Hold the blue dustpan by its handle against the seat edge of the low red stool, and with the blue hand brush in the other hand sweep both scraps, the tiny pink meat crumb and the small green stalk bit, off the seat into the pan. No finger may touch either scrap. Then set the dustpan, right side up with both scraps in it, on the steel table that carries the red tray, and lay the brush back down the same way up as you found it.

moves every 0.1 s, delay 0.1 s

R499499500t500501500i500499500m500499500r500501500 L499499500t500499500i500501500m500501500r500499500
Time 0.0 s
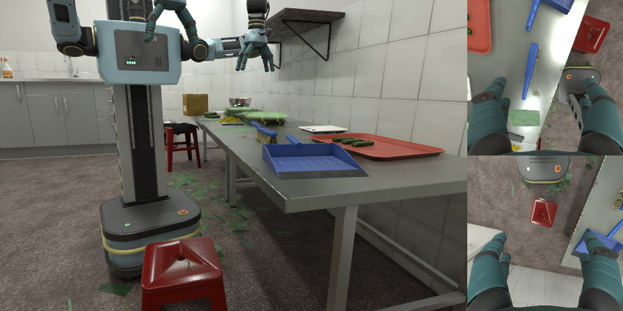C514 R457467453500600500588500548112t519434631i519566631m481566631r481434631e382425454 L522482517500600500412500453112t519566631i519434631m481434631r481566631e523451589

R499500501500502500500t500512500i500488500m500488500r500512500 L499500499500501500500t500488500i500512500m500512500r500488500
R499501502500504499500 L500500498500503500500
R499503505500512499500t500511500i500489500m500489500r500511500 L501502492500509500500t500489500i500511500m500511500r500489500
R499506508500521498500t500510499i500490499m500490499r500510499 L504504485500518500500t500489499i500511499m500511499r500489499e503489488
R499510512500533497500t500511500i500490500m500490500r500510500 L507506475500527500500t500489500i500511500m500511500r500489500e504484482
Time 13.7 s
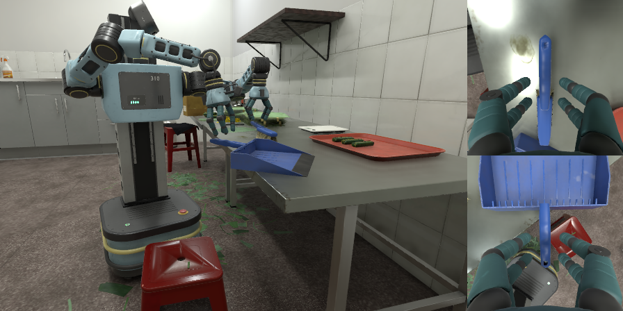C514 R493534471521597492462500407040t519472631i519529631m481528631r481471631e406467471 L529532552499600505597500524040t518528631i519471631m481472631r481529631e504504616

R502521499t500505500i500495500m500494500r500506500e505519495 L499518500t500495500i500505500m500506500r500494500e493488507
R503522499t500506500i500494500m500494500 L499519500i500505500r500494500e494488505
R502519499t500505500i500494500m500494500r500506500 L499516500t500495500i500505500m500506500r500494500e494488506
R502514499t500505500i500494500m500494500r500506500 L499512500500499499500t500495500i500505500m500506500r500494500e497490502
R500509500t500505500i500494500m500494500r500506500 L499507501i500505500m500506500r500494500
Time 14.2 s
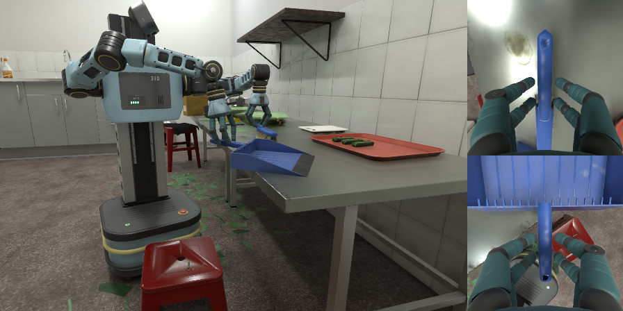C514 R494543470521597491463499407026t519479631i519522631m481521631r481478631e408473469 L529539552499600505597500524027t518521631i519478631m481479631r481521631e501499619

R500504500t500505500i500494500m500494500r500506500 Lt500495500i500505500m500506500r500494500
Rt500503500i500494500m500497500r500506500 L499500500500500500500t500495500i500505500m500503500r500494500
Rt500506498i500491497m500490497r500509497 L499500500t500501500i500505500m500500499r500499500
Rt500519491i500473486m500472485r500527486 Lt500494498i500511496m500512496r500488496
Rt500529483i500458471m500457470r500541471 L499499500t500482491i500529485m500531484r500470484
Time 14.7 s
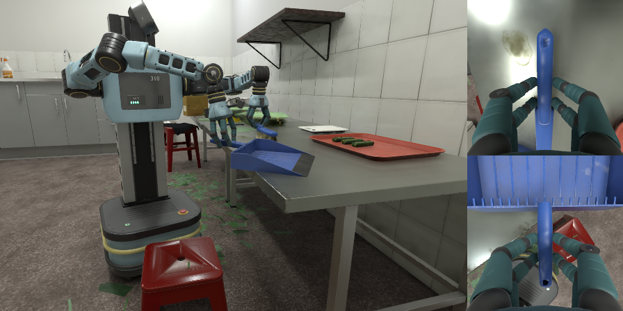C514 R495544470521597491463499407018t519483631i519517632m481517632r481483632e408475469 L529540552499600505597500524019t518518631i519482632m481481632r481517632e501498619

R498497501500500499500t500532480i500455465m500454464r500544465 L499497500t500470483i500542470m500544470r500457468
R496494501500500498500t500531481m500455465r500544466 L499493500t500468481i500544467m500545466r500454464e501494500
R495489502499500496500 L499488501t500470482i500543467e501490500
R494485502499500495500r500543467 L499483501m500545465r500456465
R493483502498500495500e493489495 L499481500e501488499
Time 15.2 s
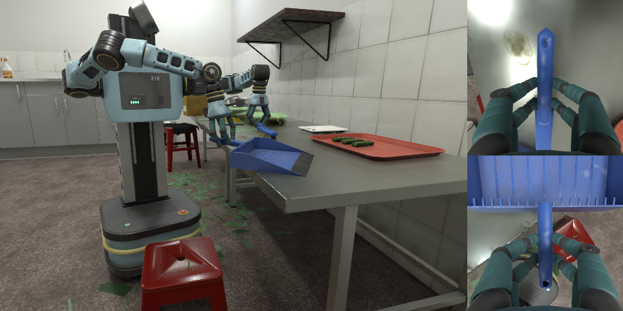C514 R494543471523597490463500407015t519485630i519516631m481516631r481485631e407473469 L529538552499600506597500524015t518515629i519484631m481484631r481515631e501496619

R494484502498500495500e489486497 L499481500e501489499
R495487502 L498486500e500490499
R497490502499500497500 L499491500e499491500
Le499494500
R499497500499500498500
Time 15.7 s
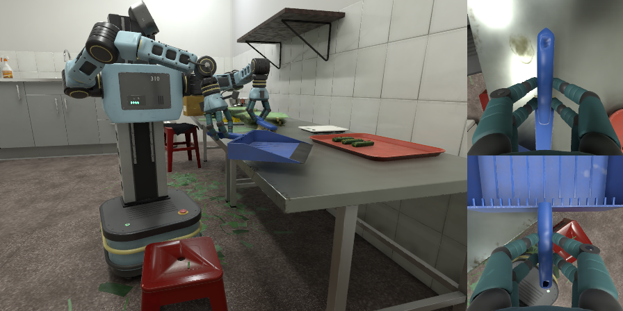C514 R492538471527596489463499407015t519485630i519516631m481516631r481485631e403468467 L529533552499600506597500524015t518515629i519484631m481484631r481515631e501492619

L499498500
hold
R499498500500500498500
hold
hold
R496499499499499498500
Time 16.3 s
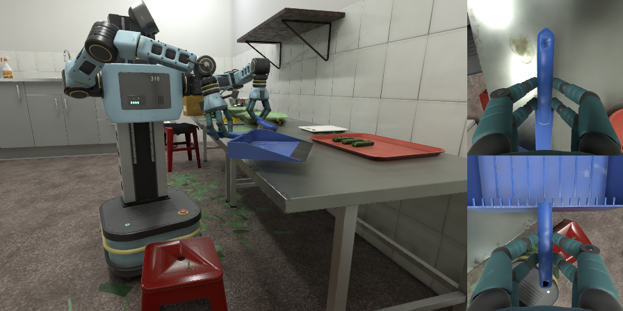C514 R492537471527595489463500407015t519485630i519516631m481516631r481485631e403467467 L529533552499600506597500524015t518515629i519484631m481484631r481515631e501491619

R492499496499498498500
R482499489499496498500
R471498481499494499500
R459498472499491499500 L498498500
R451498465500489499500e453493468 L497498499
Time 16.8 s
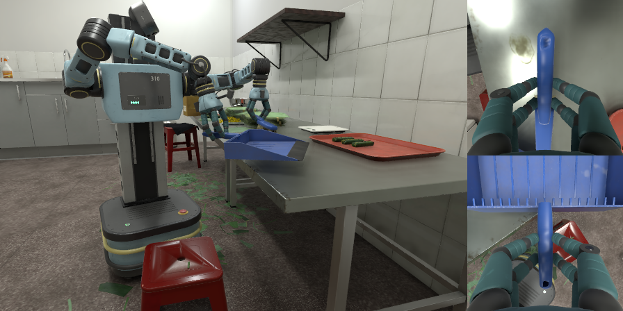C514 R487538468529595489467499406015t519485630i519516631m481516631r481485631e398466463 L529533552499600506597500524015t518515629i519484631m481484631r481515631e501491619

R445499461500488499500e446494469 L492498494499500499500
R442499460499488499500 L486498487
R441499460499488499500 L475498476
R441499460499487499500 L465498466t500471484i500544466
R441499459499487500500e440511482 L457498457
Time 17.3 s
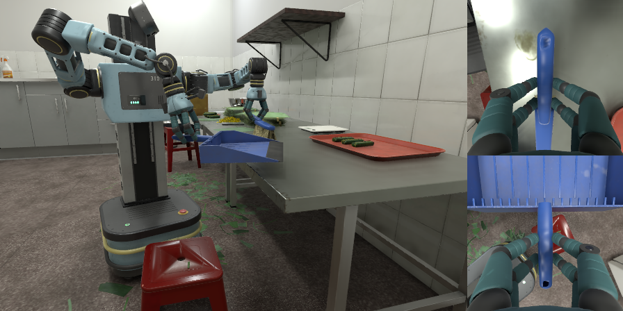C514 R465537453531595494483499401015t519485630i519516631m481516631r481485631e374464450 L525532548499600506597499525015t518515629i519484631m481484631r481515631e503491617

R441500459500487500500e441512488 L452498453498500500500
R442501460500488500500 L450498451
R442504462500488499500t500530482i500456464 L449497451
R445512466499489499500 L449497451
R447522470499491499500 L449498451
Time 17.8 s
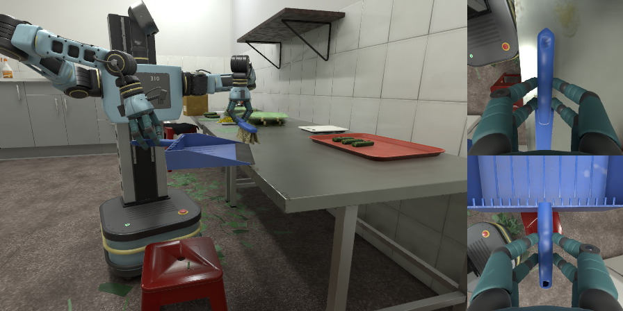C514 R440538436531595499502498400015t519485630i519516631m481516631r481485631e349469445 L505532529500600505597499525015t518515630i519484631m481484631r481515631e519492600

R450534475500494499500e462522502 L450498450e525507418
R453543480500496498500 L450499450
R455548483500497498500e469530503 L452501451498500500500
R456550485500497498500e470534504 L455507453498498500500
R455551485500497498500 L462519456498496500500
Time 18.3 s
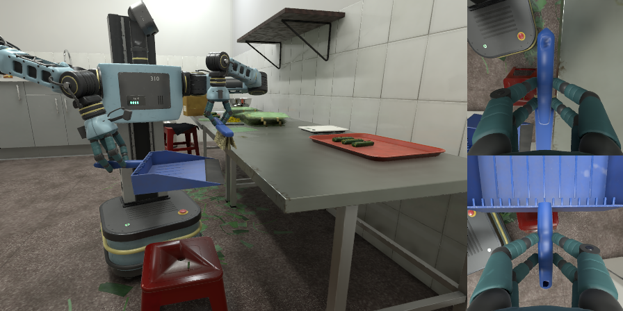C514 R420553425532595502512498401015t519485630i519516631m481516631r481485631e331479446 L484532508500600505597499525015t518515630i519484631m481484631r481515631e528495565

R456552486 L469532460498493501500
R456552486500498498500e478532508 L476544463498491501500
R456551486500498499500 L481552465498489501500
R456551485500497498500 L484557466499488500500
R456551485 L485559467499488500500
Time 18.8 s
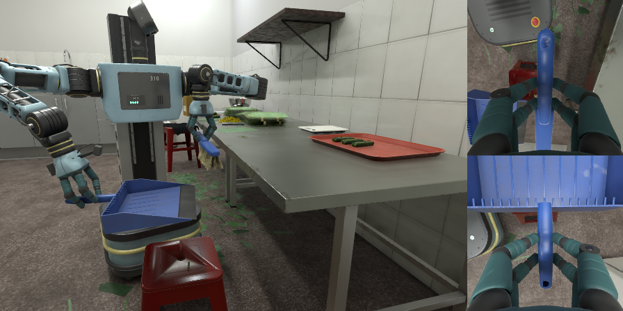C514 R401575419534594504515498401015t519485630i519516631m481516631r481485631e320493450 L471546490499600504594500534015t518515630i519484631m481484631r481515631e524502542

R456551485500497498500 L486559467499488500500
R456551486 L486559467498488500500
R456551486500497498500 L486559467498488500500
R456551486 L486559467498488500500e476525474
R457551485499498498500 L486559467499488500500e473524474
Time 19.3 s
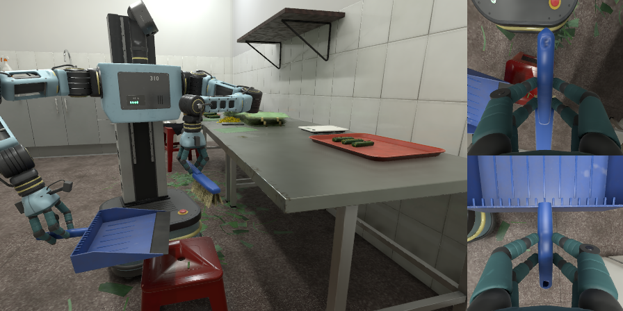C514 R382598413535594506520499402015t519485630i519516631m481516631r481485631e317502452 L464572476497600505586500550015t518515630i519484631m481484631r481515631e517514530

R458551485499497498500 L487559467499488500500
R461549486 L487558468499488499500
R465546489499498499500 L489556471498489499500
R475539492499498499500 L491551477498491499500
R485532496 L494545483498493500500
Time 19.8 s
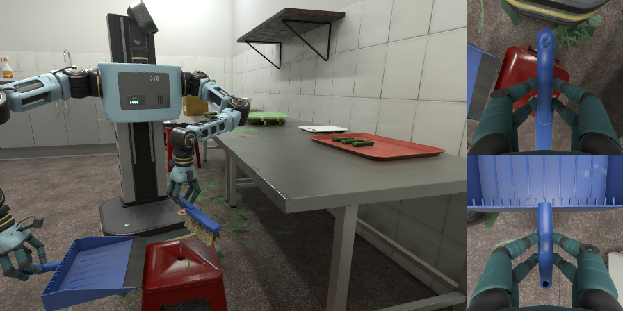C514 R365620406536593507523498403015t519485630i519516631m481516631r481485631e322514452 L458597462496600506576499565015t518515630i519484631m481484631r481515631e503524520

R495523499 L497535490
R500516501500500499500 L499525496498498499500
R502509501t500529483 L501515499
R502504501
L501502500t500472484i500544465r500456464
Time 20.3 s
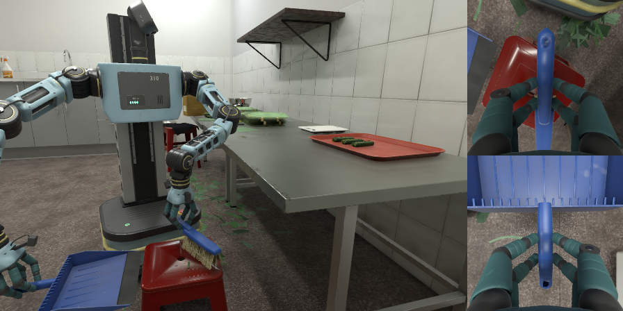C514 R361631405536593507524498403015t519485630i519516631m481516631r481485631e328524452 L456612457496600505572500569015t518515630i519484631m481484631r481515631e495531517

hold
R500498501
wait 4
R501497501 L501499501
hold
R501497501501500499500
L501499500
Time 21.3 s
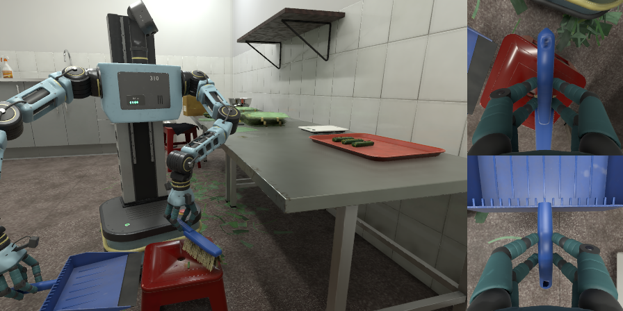C514 R362632405536593507524498403015t519485630i519516631m481516631r481485631e329524452 L456612457496600504572500569015t518515630i519484631m481484631r481515631e495531517

hold
hold
hold
R501497502 L500500501
L500501501
R502496502 L500505501t500472485m500545464
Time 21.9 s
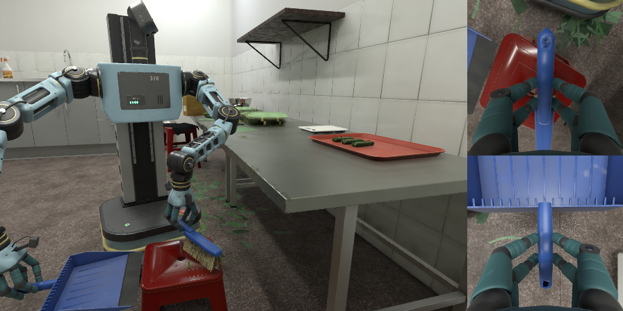C514 R362632405536593508524499403015t519485630i519516631m481516631r481485631e329524452 L456613457496600504572500569015t518515630i519484631m481484631r481515631e495531517

R503495502 L500509501
R504495502 L499511502
R504495502e501494498 L499511502
R503495502500500499500e501494497 L500508501
Re501496498
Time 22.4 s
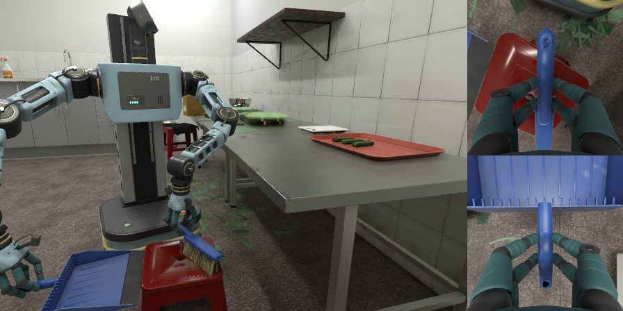C514 R363631406536593507524498403015t519485630i519516631m481516631r481485631e328523452 L456617458496600504572500569015t518515630i519484631m481484631r481515631e493533517

Ri500455463m500455464 L500501501
R501497501500500499500
hold
hold
hold
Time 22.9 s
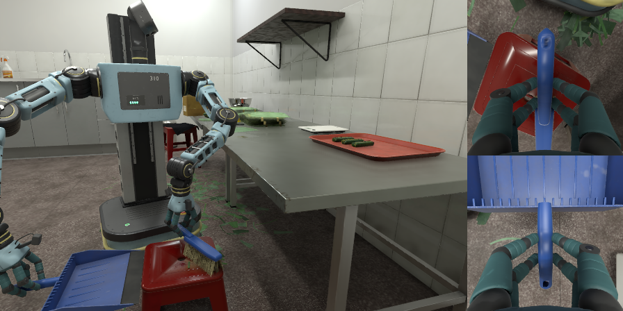C514 R364630406536593507524498403015t519485630i519516631m481516631r481485631e328522451 L456618458497600504572500570015t518515630i519484631m481484631r481515631e493533517

L498499497
L496499493
R500499501 L492499484
L489499475500502500500
L488500470500506500500
R501499501 L489499470500512500500
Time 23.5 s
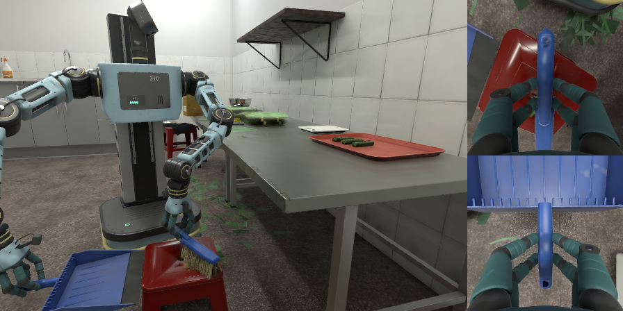C514 R363630406536593507524498403015t519485630i519516631m481516631r481485631e329522451 L454618453496600504572500569015t518515630i519484631m481484631r481515631e487533514

L492499477500518500500
L497499484500522501500
L502499491499524500500
L505499496499524500500
L507499499500524500500
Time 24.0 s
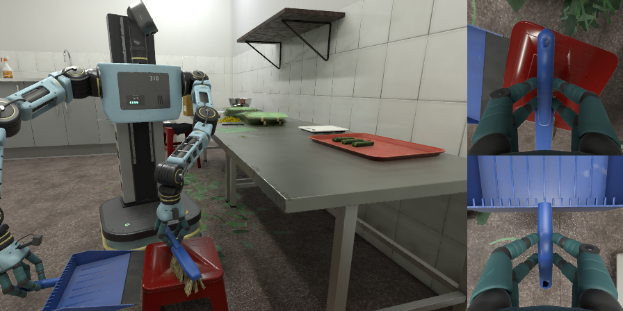C514 R364631406536593507524498403015t519485630i519516631m481516631r481485631e329522451 L451618443497600505587500549015t518515630i519484631m481484631r481515631e473531507

L509499500500524500500
L510499501500525500500
L512499501500525500500
L512499501500525500500
L513499500500524500500
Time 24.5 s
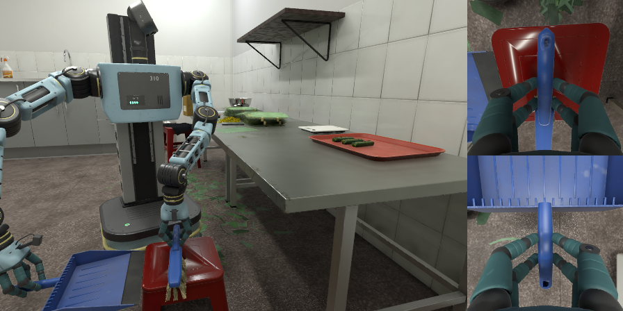C514 R364631406536593507524498403015t519485630i519516631m481516631r481485631e329522451 L455618443499600505599500515015t518515630i519484631m481484631r481515631e474531507

L514499500500524500500
L514499499500524500500
L514499498500525500500
L513499498500525500500
Rt500529484i500455462 L512499497500524499500
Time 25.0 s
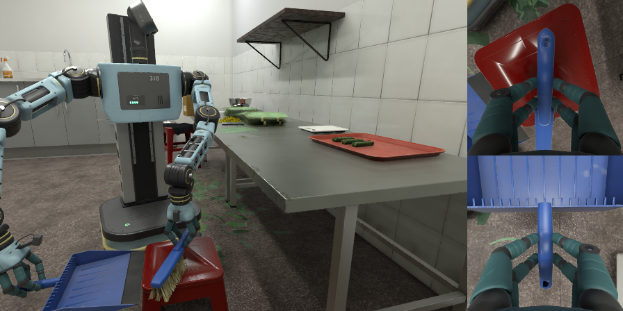C514 R364631406536593507524498403015t519485630i519516631m481516631r481485631e329522451 L461618442501600505598500478015t518515630i519484631m481484631r481515631e475530507

L510499497500521499500
L508499498500516500500
L505499500500510500500t500473486i500544464
hold
hold
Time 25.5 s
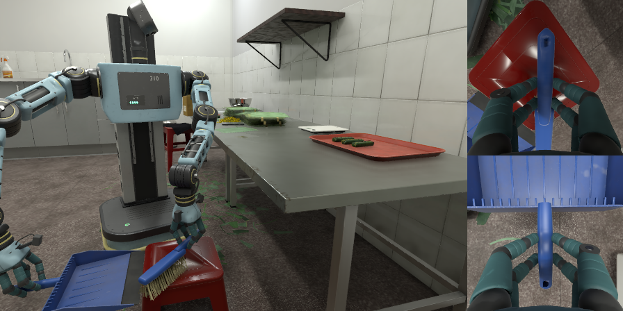C514 R364631406536593507524498403015t519485630i519516631m481516631r481485631e329522451 L465618440502600504588500452015t518515630i519484631m481484631r481515631e473530506

L500499501
hold
hold
hold
L498499503500502500500
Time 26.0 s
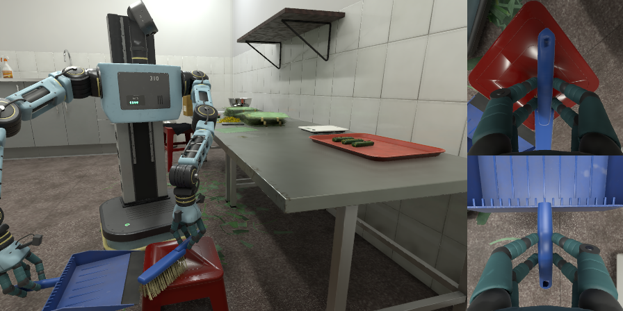C514 R364631406536593507524498403015t519485630i519516631m481516631r481485631e329522451 L465618440503600504587500451015t518516630i519485631m481484631r481515631e473530506

L496499505501503500500
R501499501 L490499509501504500500e507499500
L483499514501504500500
L475499519501501500500
L469499521500497500500
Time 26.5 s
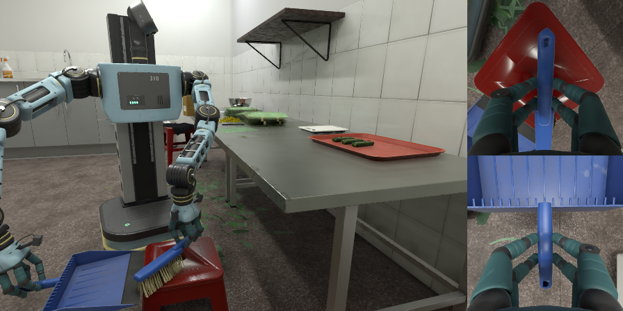C514 R364631406536593507524498403015t519485630i519516631m481516631r481485631e329522451 L462618442503600505585500447015t518516630i519485631m481484631r481515631e476529507

L466499521500492500500
R500498501 L464499520501488500500
L463499518501486500500
L462499516501485500500
L462499514501485501500
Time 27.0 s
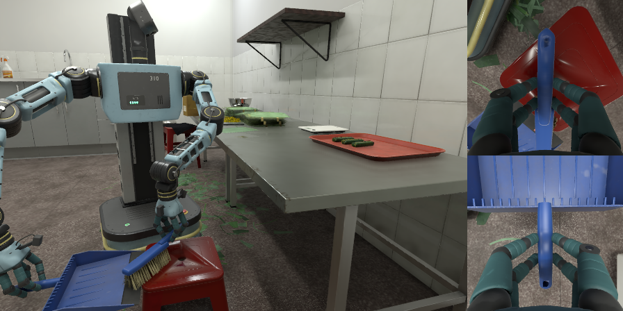C514 R364631406536593507524498403015t519485630i519516631m481516631r481485631e329522451 L448618451503600505591499458015t518516630i519485631m481484631r481515631e480531509

L461499512501486501500e483503496
L461499509500486500500
L460499506500487500500
L460499503500487500500
L462499501500489501500
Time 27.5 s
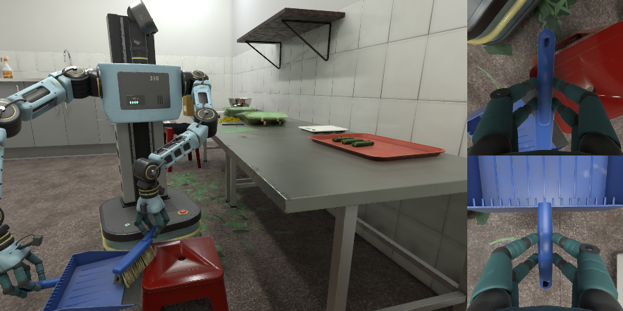C514 R364631406536593507524498403015t519485630i519516631m481516631r481485631e329522451 L431618455502600506598499478015t518516630i519485631m481484631r481515631e473533508

L468497499500491501500
L478493499
L492485500499497500500
L505477503
L520468505
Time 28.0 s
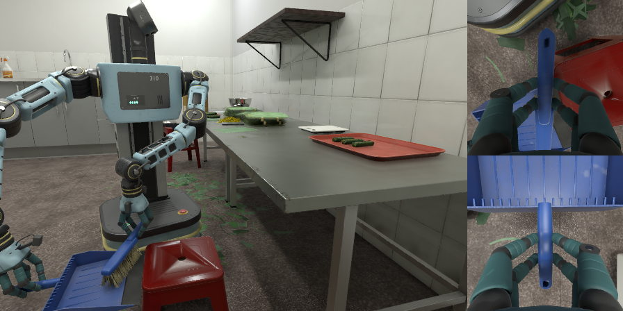C514 R364631406536593507524498403015t519485630i519516631m481516631r481485631e329522451 L419616455501600507600500490015t518516630i519485630m481484631r481515631e464533507

L531462508e548486502
L540459510e553483505
L542460511e551482509
L535468510
L524478507
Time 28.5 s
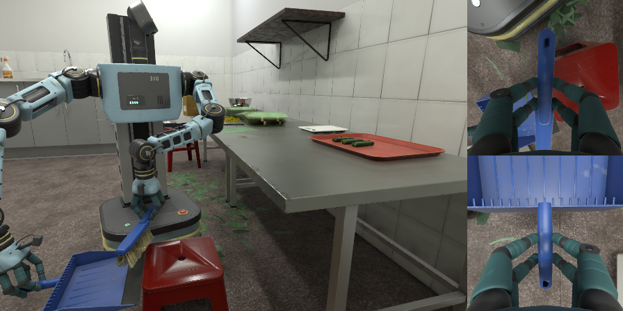C514 R364631406536593507524498403015t519485630i519516631m481516631r481485631e329522451 L431601458501600506600500491015t518516630i519485630m481484631r481515631e483528508

L513488504
L506494502
hold
hold
hold
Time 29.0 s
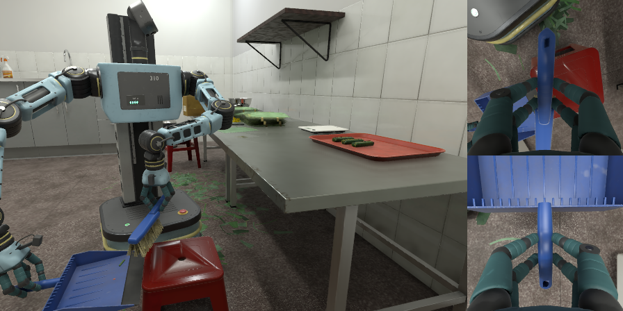C514 R364631406536593507524498403015t519485630i519516631m481516631r481485631e329522451 L438596460501600506600500491015t518516630i519485630m481484631r481515631e490525510

L502496502
R499497501 L504493504499499501500
R497497500500500498500 L510484510499498501500
R495496499 L517475517499496500500
R495494500500500497500 L525464524499494500500
R497491501501500497500 L530456528499493500500
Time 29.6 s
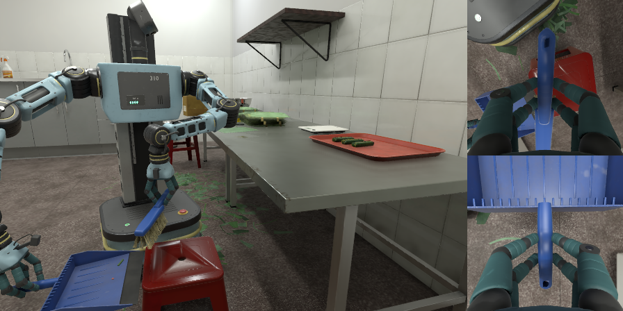C514 R363631406536593507524498403015t519485630i519516631m481516631r481485631e329522451 L441590463500600506600500493015t518516630i519485630m481484631r481515631e494524512

R504483505t500528485i500455461 L534451532499493500500
R513473508501501498500 L535449533499493500500
R524462513 L536448534499492500500e537474532
R532454517500501498500 L535448534499492500500e534473534
R537449519500501498500 L535448534500492500500e530475536
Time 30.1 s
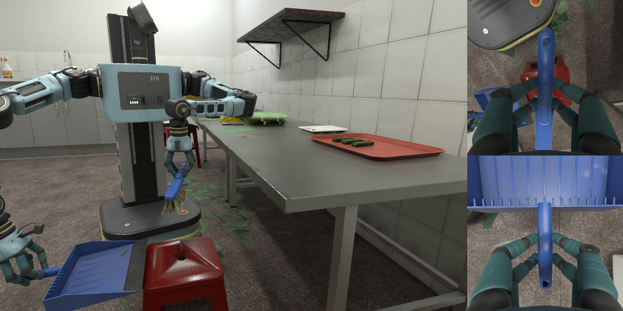C514 R367621408538592507523498403015t519484630i519515631m481516631r481485631e324516451 L456570476499600504600501504015t518516630i519485630m481484631r481515631e512516524

R539447520500501499500 L536448534500492500500
R540447521501502499500 L536448534500492500500
R540447521e489480504 L536448534499492499500
R539447520e491484504 L535448535499493499500
R539447520500501499500 L536450535499493499500
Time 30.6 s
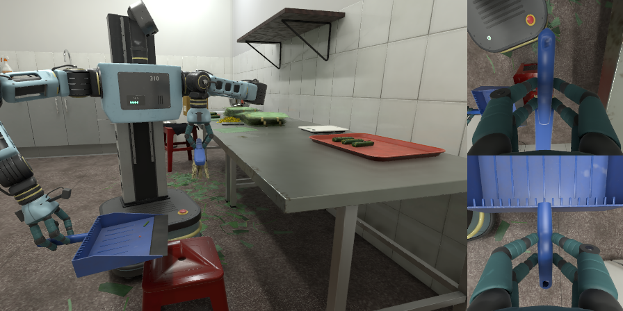C514 R384600416537593506521498402015t519484630i519515631m481516631r481485631e317503452 L471548490499600503599501516015t518516630i519485630m481484631r481515631e524505541

R540447520500501499500 L536457536500494500500
R540448520501502499500 L537466538500494500500
R539448520 L537477540
R539448520501501499500 L538487542
R539448520500501499500 L538495544
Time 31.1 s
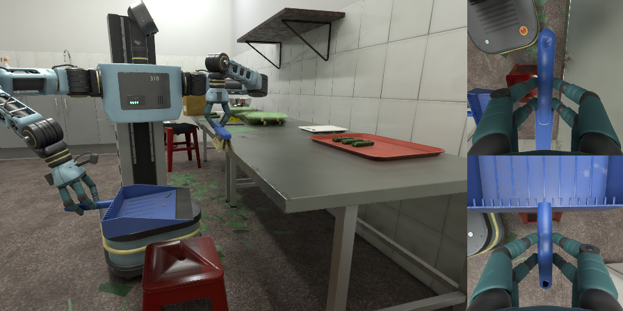C514 R401578424537593505519498402015t519484630i519515631m481516631r481485631e317497452 L487533506498600503597501524015t518516630i519485630m481484631r481515631e528498563

R539448520e519482490 L538499545
R539448520500501499500 L538500545
R539448520501501499500 L539501545
R539449520501502499500 L538501545e468489560
R540451520 L538501545e465492554
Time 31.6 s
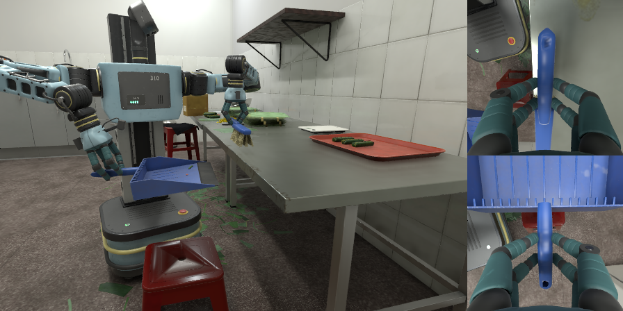C514 R418556432536593505517498401015t519484630i519515631m481515631r481485631e324489448 L504533524498600503597501524015t518516630i519485630m481484631r481515631e522493593

R542458520 L538500545e464495547
R544467521500501499500 L538500545
R547478521500502499500e546482492 L537501544
R550487522 L536501542
R551493522 L531500536
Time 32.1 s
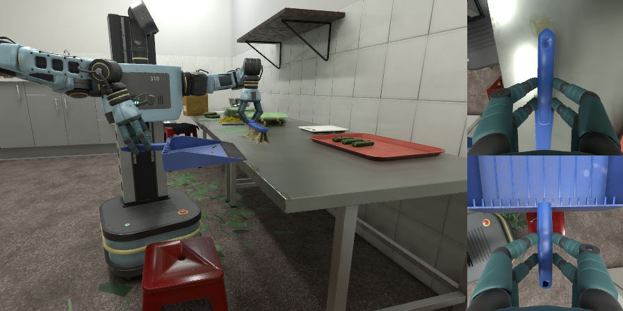C514 R437541441535594504515498401015t519484630i519515631m481515631r481485631e340480443 L520534543498600503597502524015t518516630i519485630m481484631r481515631e507490614

R552496522500501499500 L525500529
R553497522500502499500 L516499519
R553498522e556495506 L508499511
R553498522500502498500
R553498522
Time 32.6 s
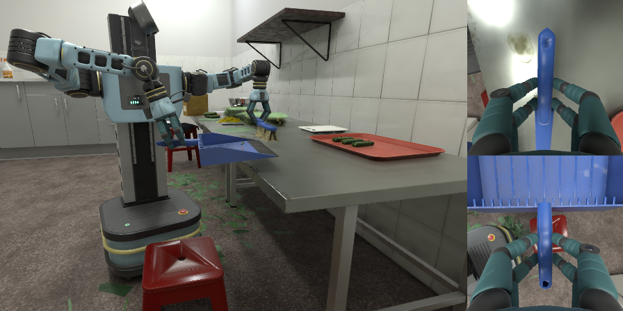C514 R460540450533594503513499401015t519484630i519515631m481515631r481485631e363477443 L529535552498600504597501524015t518516630i519485630m481484631r481515631e500489620

R553497522500502498500 L499498501499500499500
R552498522
R551498520499501499500
R548499518499501500500e551507527 L499499500
R542501514499501502500e548507530 Lt501473487r500455463
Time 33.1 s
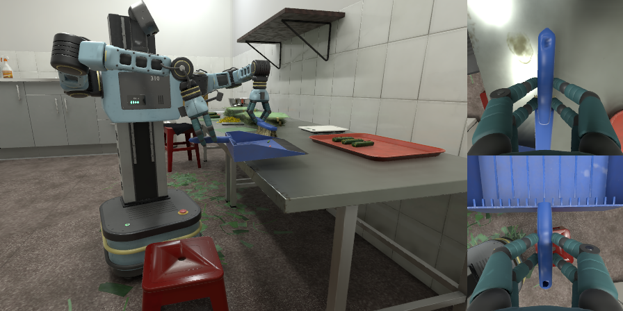C514 R483540459532595503511499401015t519484630i519515631m481515631r481485631e387478449 L529535552498600503597501524015t518516630i519485630m481484631r481515631e499489620

R536503510499501502500
R527505506499501503500 L499498500
R520507503499500503500
R513508501499500503500
R508507500499500502500
